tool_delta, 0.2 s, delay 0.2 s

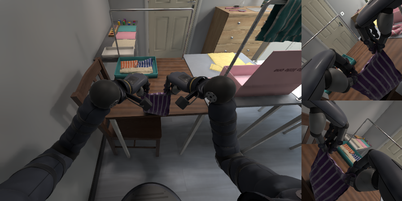R 73 347 364, -21 92 33, -49 -40 77, 0, tips 16 40 125, 22 52 126, 4 49 126, -13 47 121, -28 49 110. L -25 347 358, 17 92 35, -40 39 -83, 0, tips 15 -42 123, 21 -56 125, 4 -53 125, -13 -49 122, -28 -51 109. Base. Head -4 48. Camera 1347, 0 74 67, 100 0 0

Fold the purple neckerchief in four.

R501515465503501498500t501517494i498490496m500496498r500500500l500500500 L500485465498501501500t501490496i500507498m500503499r500500500l500500500 B500500500
